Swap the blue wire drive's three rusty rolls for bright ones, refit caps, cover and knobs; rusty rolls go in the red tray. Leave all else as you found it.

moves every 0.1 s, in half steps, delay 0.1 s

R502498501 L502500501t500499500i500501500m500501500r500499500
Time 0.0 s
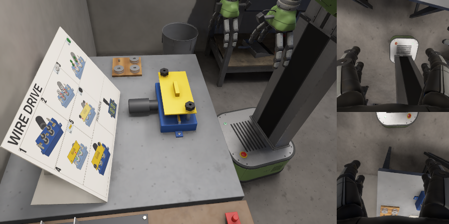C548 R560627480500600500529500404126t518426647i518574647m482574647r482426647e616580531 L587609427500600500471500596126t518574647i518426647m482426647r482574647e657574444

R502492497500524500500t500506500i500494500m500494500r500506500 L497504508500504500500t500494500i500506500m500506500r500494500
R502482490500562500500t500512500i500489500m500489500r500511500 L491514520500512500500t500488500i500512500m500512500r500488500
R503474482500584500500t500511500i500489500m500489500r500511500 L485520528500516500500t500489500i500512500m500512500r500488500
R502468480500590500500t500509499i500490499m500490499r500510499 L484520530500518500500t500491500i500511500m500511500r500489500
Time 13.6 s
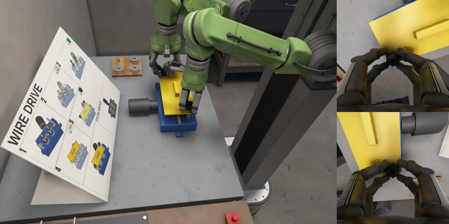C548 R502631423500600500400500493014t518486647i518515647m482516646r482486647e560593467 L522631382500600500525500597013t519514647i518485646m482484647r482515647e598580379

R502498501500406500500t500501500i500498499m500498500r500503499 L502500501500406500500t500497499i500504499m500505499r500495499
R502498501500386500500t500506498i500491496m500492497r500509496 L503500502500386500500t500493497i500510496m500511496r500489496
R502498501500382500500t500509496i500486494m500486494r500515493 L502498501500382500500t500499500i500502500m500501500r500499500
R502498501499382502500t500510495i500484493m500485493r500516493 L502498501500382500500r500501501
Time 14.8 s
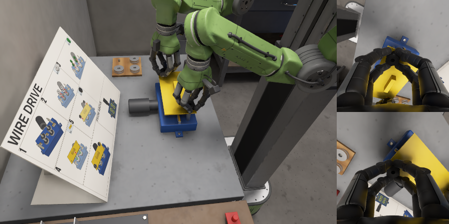C548 R502631423501600500583499444000t518493645i518508645m482508644r482493645e562584468 L522631382500600500421500439005t518511647i518489647m482488647r482513647e596590379

R502498501499382502500t500499500i500499499m500500501r500502499 L502500501500382500500t501500500
R503498502499382502500m500501500r500501499 L502498501501382498500i500499500m500501499r500499500
R503498502500382500500t500498501i500500499r500500499 L502498501500382500500
R502498501500382500500i500501501m500503501 L502500501500382500500
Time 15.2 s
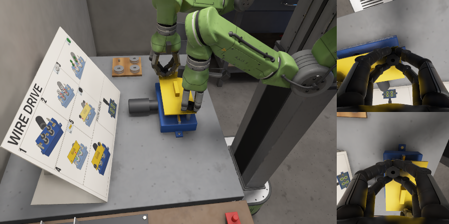C548 R502631422500600500596500529001t519492645i518509645m482508645r482492646e562580469 L522631382500600500498500400006t519511647i518489647m482488647r482513647e595594379

R502498501500380500500t499500500i500499500m500501500r500502499e502494501 L502500501500382500500i500499500r500499500
R503498502500380500500t500502499i500496499m500499500r500504499e502502501 L502498501500382500500r500498500
R503498502499382502500e502506501 L502498501500382500500
R502498501499382502500i500497499 L502498501500382500500i500499500m500502500
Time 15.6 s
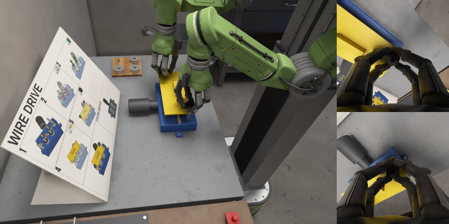C548 R502631423500600500536499593001t519491646i518509645m482508645r482492646e562578469 L522631382500600500577500436006t519511647i518489647m482488647r482512647e594596379

R502498501500382500500t500501500i500498499r500503499e500500500 L502498501500382500500
R502498501500382500500i500499499m500501500r500502499 L502500501500382500500
R502498501500390500500t499500500i500499500m500502501r500501500e500502500 L502500501502390501500r500498499
R502498501500430500500i500500501 L502498501502430501500i500499500m500502499
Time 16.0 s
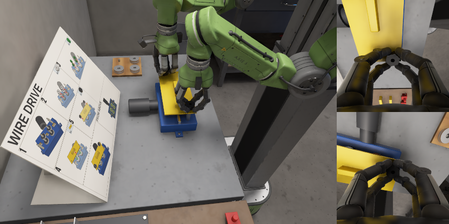C548 R502631423500600500451500587002t519491646i518509645m482509645r482492646e562578469 L522631382500600500598500519006t519511647i518489647m482488647r482512647e594596379

Rt500499500m500502501 Lr500497499
Rr500501500
R500500503500500500500 L502500501499500502500m500503499
Ri500500499r500500499 Le513462499
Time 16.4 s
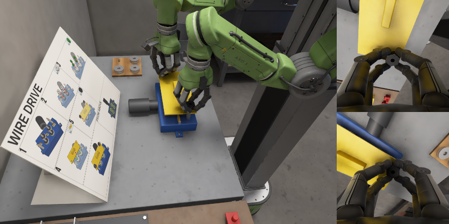C548 R502630423500600500434500575003t519490646i518509647m482510646r482491646e562579469 L522631382500600501592500539006t519511647i518489647m482489647r482512647e594596379

R502500501m500501500 Le511460498
Ri500501500
Rr500501500
Rm500501500 Lt500502500i500497500m500500499r500500499
Rt500497500i500502500m500503500r500498500 Lt500508500i500490500m500494499r500506499
R502498501500502500500t500494501i500506501m500506501r500494501 L502498501500502500500i500489500m500492499r500508499
Rt500491501i500508501m500507501r500491501 Li500490500m500492500r500508500
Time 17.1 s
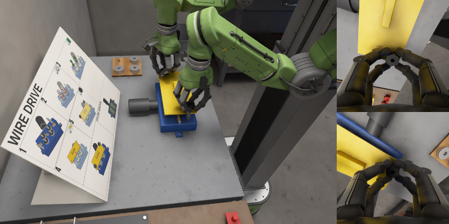C548 R502631423500600500434500575005t519490646i518510646m482512646r482491646e562579469 L522631382499600500592500539012t519514647i518486646m482487646r482513646e594597379

Ri500507500 Li500498500m500496501
Rr500495500 Li500502500r500501501
R502500501500508500500m500502500e500502500 L502500501500508500500e503490500
R502500501500550500500 L503500500498550499500
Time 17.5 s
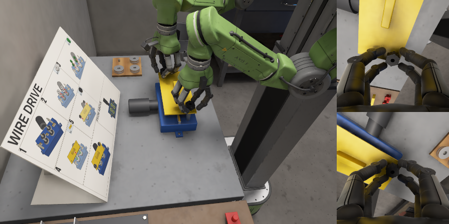C548 R502630423500600500435500576021t519481647i518518647m482518647r482482647e562578469 L522631383500600500593500538024t519519647i518479646m482480647r482520646e594596379

R502498501499594502500 L503498500500594500500
R502500501499614502500 L502498501500614500500
R503498500500618500500 L502498501500616500500
R502498501500618500500 L502500501500618500500
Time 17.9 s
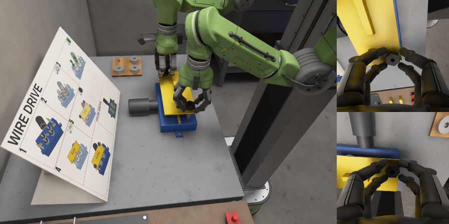C548 R502631423500600500488500599022t519481647i518519646m482519647r482481647e562582469 L522631382500600500598500480022t519519647i518481646m482481647r482519647e595592379

R502500501500618500500 L502500501500618500500
R502500501500618500500 L502500501500618500500
R502498501500618500500 L502498501500618500500
R503498500500618500500 L502498501500618500500
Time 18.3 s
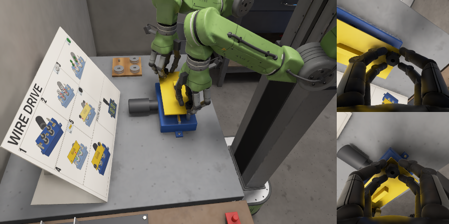C548 R502631423500600500570500571022t519481647i518519646m482519647r482481647e561586468 L522631382500600500546500411022t519519647i518481646m482481647r482519647e596588379

R503500500500618500500 L502498501500618500500
R502500501501618498500 L502500501500618500500
R502500501500618500500e495508497 L502500501502618501500e503492500
R500498500500618500500e500500500 L502498501502618501500e502502501
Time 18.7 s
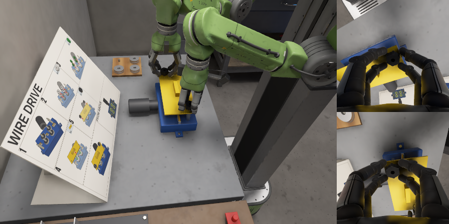C548 R502631423500600500600500490022t519481647i518519646m482519647r482481647e560590467 L522631382501600500459500409022t519519647i518481646m482481647r482519647e597584379

R502500501500616500500e500498500 L502498501499616502500e500506500
R502498501500618500500e500500500 L502498501499618502500e500506500
R502498501500618500500e500502500 L502498501500618500500
R502498501500618500500e500502500 L503498500500618500500e500490500
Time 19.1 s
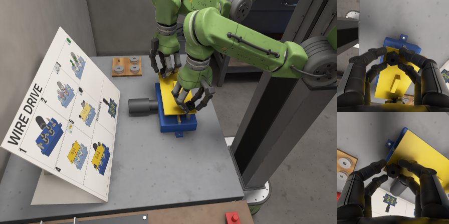C548 R502631423500600500555500416022t519481647i518519646m482519647r482481647e560591467 L522631382500600500403500475022t519519647i518481646m482481647r482519647e597584379

R502500501500618500500e502500501 L503500500500618500500e502500501
R502502501500618500500e502500501 L502500501500618500500e500506500
R502498501499618502500e502500501 L502498501499618502500e498504499
R504498501499618502500e502502501 L502498501499618502500e503504500
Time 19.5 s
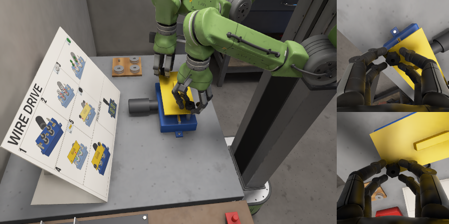C548 R502631423500600500469500405022t519481647i518519646m482519647r482481647e560591467 L522631382501600500419500559022t519519647i518481646m482481647r482519647e597583379

R503498500500618500500e498504499 L503500502500618500500
R502500501498618499500 L503500502500618500500
R502500501500610500500 L503500500500610500500e503490500
R502498501500568500500e497508498 L502498501500568500500
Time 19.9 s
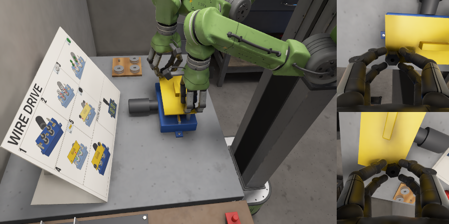C548 R502631423500600500406500465022t519481647i518519646m482519647r482481647e560592467 L522631382500600500496500600022t519519647i518481646m482481647r482519647e598582379

R502498501500524500500 L502498501500524500500
hold
hold
Rt500503500i500498500m500497500r500503500 Lt500496500i500502500m500503500r500497500
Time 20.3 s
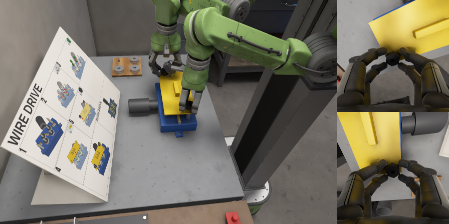C548 R502631423500600500400500495022t519481647i518519646m482519647r482481647e560593467 L522631382500600500526500596022t519519647i518481646m482481647r482519647e598581379

R500500500499498502500t500505500i500495500m500495500r500505500 L500498500500498500500t500494500i500504500m500505500r500495500
Rt500505500m500495500r500505500 Li500504500m500505500r500494500
R502498501500492500500t500505500i500495500m500495500r500505500 L503500500500492500500t500495500i500505500m500505500r500494500
R502498501500450500500t500501500i500499500m500499500r500501500 L503500500500450500500i500505500m500505500
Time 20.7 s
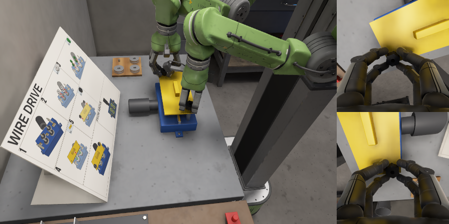C548 R502631423500600500400500493013t519486647i518515646m482515647r482485647e560593467 L522631382500600500525500597013t519514647i518484646m482485647r482514647e598581379

R503500500500406500500t500505498i500494498m500493497r500507497 L502498501500406500500t500498499i500501499m500502499r500498499
R503498500500386500500t500502500i500498500m500498500r500502500 L502498501500386500500t500494498i500506498m500507497r500492497
R502498501500382500500t499504499i500495498m500495498r500506498 L502498501500382500500t500490496i500512495m500512495r500487494
R502498501500382500500t499507497i500489495m500488495r500512495 L502498501500382500500t500487494i500517493m500516493r500483492
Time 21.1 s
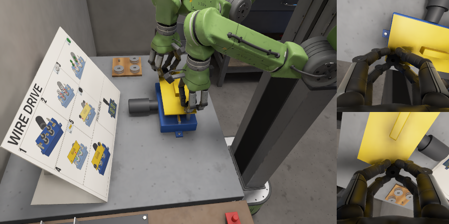C548 R502631422500600500428500431007t519489646i518512646m482512646r482488647e560591467 L522631382500600500458500591007t519511646i518488646m482489646r482510646e597584379

R502498501500382500500t499512494i500483492m500482491r500519491 L502498501500382500500i500513494r500488494
R502498501500382500500t500509496i500486494m500486494r500515493 L502496501500382500500t499494497i500503499m500509496r500494498
R502496501499382502500t500505497i500489495m500492496r500512494 L502496501500380500500t499497499i500499501m500505498r500498500
R502496501499382502500t500503498i500491496m500494497r500510495e503492502 L502496501498380499500t499498499i500497501m500503498r500500501e496506499
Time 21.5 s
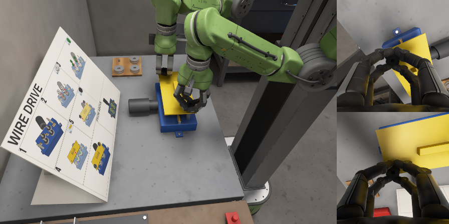C548 R502631423501600500508500400000t519494644i518508645m482505643r482492645e561587468 L522631382500600500403500524000t519508645i518494644m482492645r482505644e596589379

R502496501500382500500t500502499i500492497m500495498r500509496e500500500 L502498501498382499500t499499499i500496501m500502499r500501500e497498500
R502496501500382500500i500493497m500496498r500508496e497502498 L502498501500382500500t499500499i500496501m500501499r500502500e500498500
R502496501500380500500t500503499i500491496m500494498r500509496e498504499 L503498500500382500500i500495502m500501500r500503501e500500500
R502498501500382500500 L503498500500382500500t500498499i500499500m500504498r500501500e500500500
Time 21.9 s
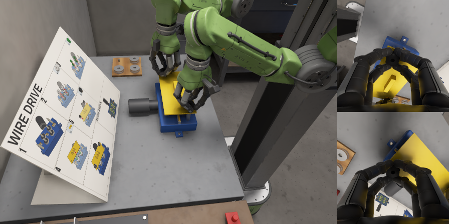C548 R502631422501600500583499444000t519494644i518509645m482506644r482492645e561586468 L522631382500600500421500439002t518509645i518491645m482490645r482507645e596590379

R502498501499382502500i500492497m500494498e500490500 L502498501500382500500t500494498i500506498m500509496r500495498e500500500
R502498501499382502500t500502499i500493497m500495498r500507497e502500501 L502498501500382500500t500490496i500513494m500515493r500489495e500500500
R502496501499382502500t500501500i500494498m500497499r500506498e500506500 L503498502500382500500m500515493r500488494e500500500
R502496501500380500500t499500500i500495498m500498499r500505498e500506500 L502498501500382500500i500508497m500512495r500490495e500500500
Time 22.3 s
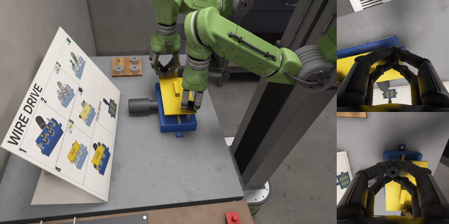C548 R502631422500600500596500529000t519494644i518509645m482506644r482492645e561586468 L522631382500600500498500400000t519507645i518493644m482492645r482505644e596591379

R502498501500380500500t499499500i500496498m500499499r500504498e498504499 L502498501500382500500t500495498i500504499m500509497r500493497e500498500
R502498501500382500500t500499500i500498499m500501500r500502499e498504499 L503498502500380500500t500496499i500502500m500506498r500496499e500498500
R502498501500382500500t500498500i500499499m500501500r500501499 L503498502500382500500t499497499i500501500m500505498r500498499e500500500
R502498501499382502500t500501500i500497499m500498500r500505498e502490501 L502498501500382500500t499499500i500498501m500503499r500499500e500502500
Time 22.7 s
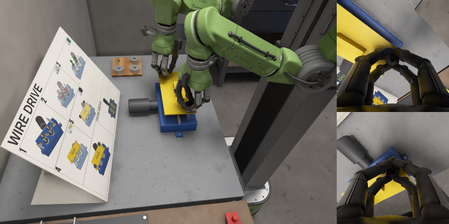C548 R502631422501600500537499593001t519493645i518509645m482507644r482491645e561587468 L522630382500600500577500436000t519508645i518492645m482492645r482506645e596590379

R502498501499382502500t500503499i500492497m500494498r500509497e503500502 L502498501500382500500t499500500i500497501m500502499r500500499e500502500
R502498501500382500500t500507497i500488494m500490495r500513494e500506500 L502498501499382502500i500496501m500501500r500501500e502502501
R502498501500390500500t500505498i500489495m500492496r500511495 L502500501499388502500t499500500m500500499
R502498501500430500500t500503499i500493497m500495498r500508496 L502500501500430500500i500497501r500501501
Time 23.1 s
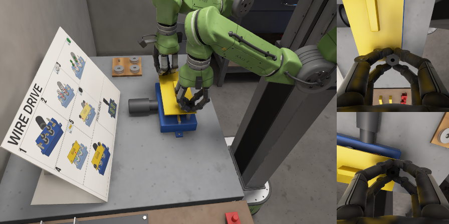C548 R502631423500600500451500587000t519494644i518509645m482505644r482492645e561586468 L522630382500600500598500519003t518509646i518490645m482491646r482507645e596591379

Rt500501500i500495498m500498499r500506497 Lt500501500m500499500r500502501
Rt499500500i500496499m500499500r500505498 Lt500499500m500501500r500501501
Rt500498501i500499500m500502501r500501499 Li500501500m500502500r500499500
Ri500499500 Lt500498499m500503499
Rt501500500i500499500m500500499r500501500 Lt500500499m500501500r500499500
Rt500501500i500500499r500501500 Lt500501500i500499500m500499500r500501500
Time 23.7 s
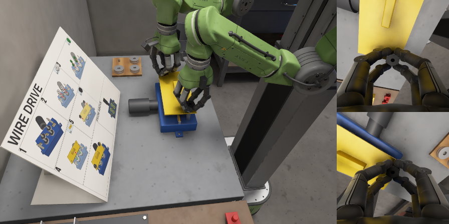C548 R502630423500600500435500576001t519492645i518510646m482507644r482490646e561585468 L522630382500600500592500538004t518510646i518490646m482490646r482507645e595592379

Rt500499500i500501500m500501500r500499500 Lt500502500i500498500m500498500r500502500
Rt500498500i500502500m500502500r500498500 Lt500503500i500497500m500497500r500503500
Rt500497500i500503500m500503500r500497500 Lt500503500i500496500m500497500r500504500
R502498501500508500500t500493500i500507500m500507501r500494500 L502498501500508500500t500506500i500492500m500494500r500509500
R502498501500550500500t499492501i500507501m500511502r500494501 L500498500500550500500t500506501i500490501r500509501e507484500
R502500501500594500500t499493501m500509502r500495501 L502500501500594500500i500494501m500495501
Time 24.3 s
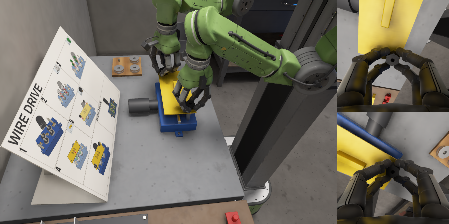C548 R502630423500600500436500577008t519489645i518513645m482510644r482487646e561585468 L522630382500600500593500536012t518514646i518486646m482486646r482511645e595592379

R502500501500614500500t500496501r500497500 L502500501502614501500i500498501
R502500501500618500500r500498500 L502498501502618501500t500501500
R502498501500618500500t500498500 L502496501499618502500i500501500
R502498501500618500500t500499500i500501500 L503498500499618502500
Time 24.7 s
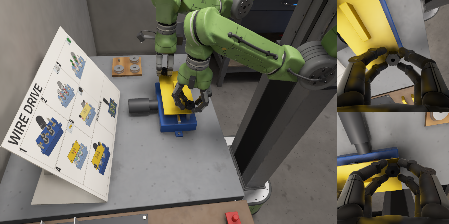C548 R502630423500600500510500599020t519482646i518518646m482518646r482482646e561588467 L522630382500600501591500459022t518519647i518480647m482482647r482518646e597587379

R502500501500618500500 L503500500500618500500
R503500500500618500500 L502500501500618500500
R503498500500618500500 L502498501500618500500
R502498501500618500500 L502498501500618500500r500501501e500494500
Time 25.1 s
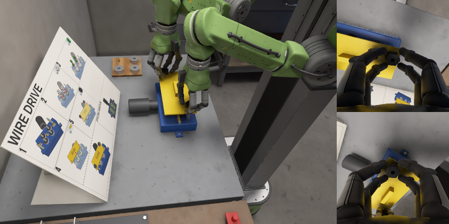C548 R502630423500600500584500554022t519481646i518519646m482518646r482482646e560592467 L522630382500600501525501403022t518519647i518480647m482481647r482518646e598583379

R502500501501618498500 L502500501500618500500
R500500500501618498500e495504497 L502498501499618502500r500501500e500504500
R500498500500618500500 L502498501499618502500
R502500501500618500500 L502500501500618500500e500500500
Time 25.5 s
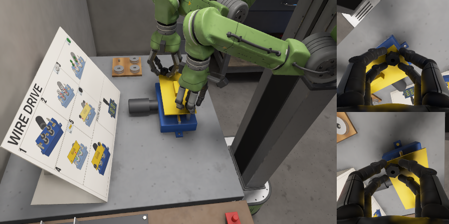C548 R502630422500600500595500468022t519481646i518519646m482518646r482482646e559595466 L522630382500600500440500420022t518519647i518480647m482481647r482519647e598582379

R502498501500618500500 L502498501500618500500e498504499
R503500502500618500500e500496500 L502498501500618500500e500504500
R502500501500618500500 L502498501500618500500
R502500501500618500500e498502499 L502500501500618500500e503498500
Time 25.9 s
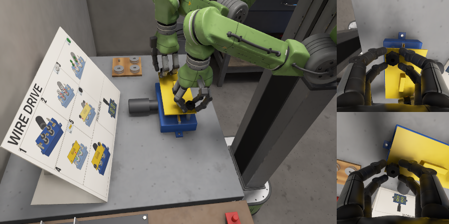C548 R502630423500600500534500406022t519481646i518519646m482518646r482482646e559596466 L522630382500600500400500497022t518519647i518480647m482481647r482519646e598582379

R502498501500618500500e500498500 L503500500499618502500e503508500
R503498500500618500500e500496500 L502498501499618502500e503508500
R502498501500618500500 L502498501500618500500e500500500
R503500502500618500500 L502500501500618500500e500500500
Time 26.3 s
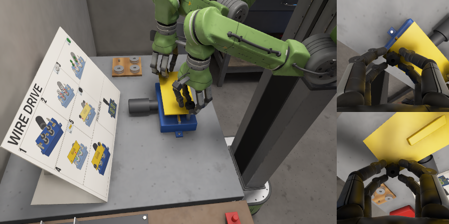C548 R502630422500600500448500414022t519481646i518519646m482518646r482482646e559595466 L522630382500600500435500576022t518519647i518481647m482481647r482519646e598582379

R502500501499618502500 L503500500500618500500
R502498501499610502500 L502498501500610500500e502494501
R502498501500568500500 L503498502500570500500
R502500501500524500500 L502498501
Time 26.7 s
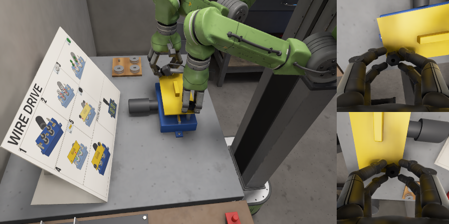C548 R502630423499600500401499484022t519481646i518519646m482518646r482482646e559596466 L522630382500600500516500599022t518519647i518481647m482481647r482519646e598581379

hold
R503498500
Rt500502500i500498500m500498500r500502500 Lt500497500i500503500m500503500r500498500
Rt500504500i500496500m500496500r500504500 Lt500495500i500505500m500505500r500496500
R503500502500498500500i500496500r500504500 Lt500495500m500505500r500496500
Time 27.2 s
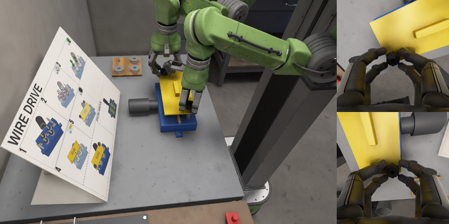C548 R502630422500600500400500495021t519482646i518519646m482518646r482482646e559596466 L522630382500600500526500597021t518518647i518481647m482482647r482519646e598581379

Rt500504500i500496500m500496500r500504500 Lt500495500i500505500m500505500r500495500
R502498501500490500500t500504500i500496500m500496500r500504500e503490502 L502500501500490500500i500505500m500504500r500495500e500502500
R502498501500450500500t499500500i500499500m500499500r500501500 L502500501500450500500t500499500i500501500m500501500r500499500
R502498501500406500500t500504499i500493498m500494498r500507498 L502498501500406500500t500495498i500506498m500507497r500494498
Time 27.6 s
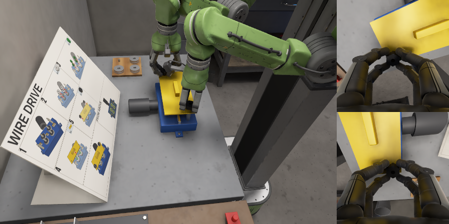C548 R502630423500600500400500491011t519487646i518514646m482514646r482487646e559595466 L522630382500600500523500597009t518512647i518487647m482488647r482514646e598581379

R502500501500386500500t500501500i500498500m500499500r500502500 L502498501500386500500t500499500i500501500m500501500r500498500
R502500501500384500500t500503499i500495498m500495498r500505498 L502498501500382500500i500501500m500502500r500499500
R502498501500382500500t500507497i500489495m500489495r500511495 L502498501500382500500t500495498i500506497m500507497r500494497
R502498501500382500500t500512494i500482491m500482491r500518491 L502498501500382500500t500491496i500512495m500513494r500488495
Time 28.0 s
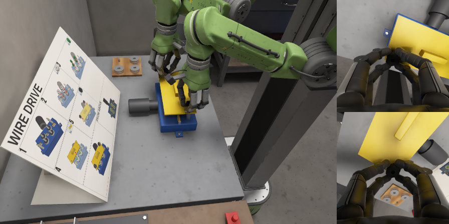C548 R502630423500600500436500424008t519488646i518512646m482512646r482489646e560592467 L522630382500600500447500585007t518511647i518489646m482489647r482512646e597586379

R502498501500382500500m500484492 L502498501500382500500t500493497i500510496m500511495r500491496
R502498501500382500500t500506497m500488495 L502498501500382500500t500495498i500505499m500508497r500496499
R502496501500382500500e502492501 L502498501500382500500t500497499i500501500m500506498r500498500e496508499
R502496501500382500500e498502499 L502498501500382500500t500498499i500499500m500504498r500499500e498496499
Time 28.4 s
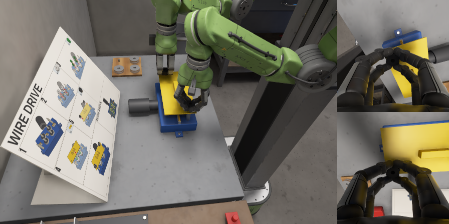C548 R502631422500600500520500402000t519494643i518508644m482505643r482492644e561588468 L522630382500600500401500512000t519508646i518493645m482491646r482508645e596591379

R502496501500382500500e498504499 L502498501498382499500t500499499i500499500m500503499r500500499e500494500
R502496501500382500500e498502499 L502498501500382500500t499500500i500498500m500502499r500501500e498498499
R502496501500382500500e498502499 L502498501500382500500t500501500i500498501m500501500r500502501e500500500
R502496501500382500500e498502499 L502498501500382500500t500499499i500501500m500504498r500499500e500500500
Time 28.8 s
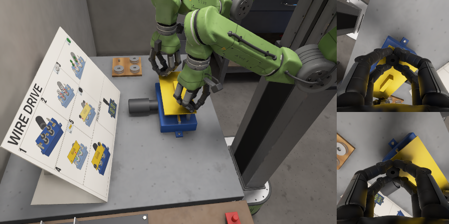C548 R502631422501600500589500454000t519494643i518508644m482505643r482492644e561588467 L522630382500600500428500430001t519509646i518491645m482491646r482509645e596590379

R502496501500382500500e498502499 L502498501500382500500t500498499i500503499m500506497r500497499e500500500
R502496501499380502500e498502499 L502498501500380500500t500497499m500507497e500500500
R502496501499380502500r500515493e502504501 L502498501500380500500t500496498i500505498m500508496r500495497e500500500
R502496501500382500500e500504500 L502498501500382500500t500495498r500494497e500500500
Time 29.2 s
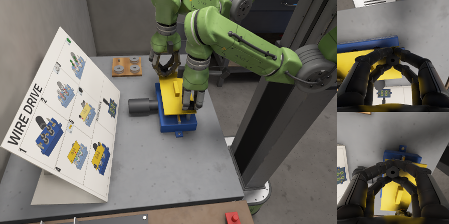C548 R502630422500600500592500540000t519494643i518508644m482505643r482492644e560589467 L522630382500600500510500400001t519509645i518492645m482491646r482509645e596590379

R502496501500382500500 L502498501500382500500m500508497r500495498e500504500
R502496501500382500500e502490501 L502498501500382500500i500505498m500508497r500495498e500502500
R502496501500382500500m500489494e500498500 L502498501500382500500i500506498e502500501
R502496501500382500500e498504499 L503498500499382502500i500505499m500506498r500496499e503500500
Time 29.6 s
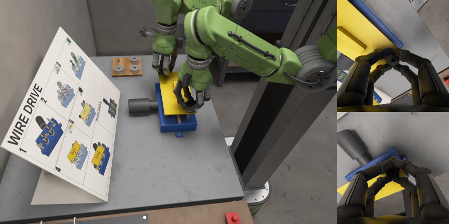C548 R502630423500600500526500597000t519494643i518508644m482505644r482492645e561588467 L522630382500600500584500445000t519508645i518492645m482493645r482508644e595591379

R502496501499382502500 L503498500499382502500t499497499i500503499m500505498r500497499e503500500
R502496501499388502500 L502498501500390500500t499498499i500502499m500504498r500498500
R502498501500430500500r500515492 L502498501502430501500t499499500i500501500m500503499r500499500
R502496501500476500500t499505498i500486494m500490495 Lt500499500i500499500m500501499r500501500
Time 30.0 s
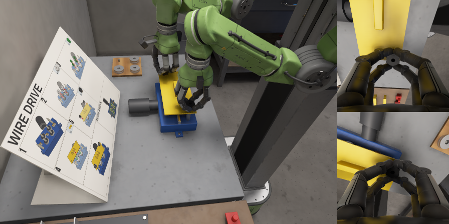C548 R502630423500600500443500582000t519494643i518508644m482505643r482492645e561587468 L522630382500600500596500528000t519508645i518493645m482493645r482508645e595591379

L502498501500496500500t500499500i500498501r500501501
Lt500499500m501500500r500502501
Ri500487494r500514493 Lt499500500i500498501m500499500
R503498500t500505498i500489494m500491495r500513493
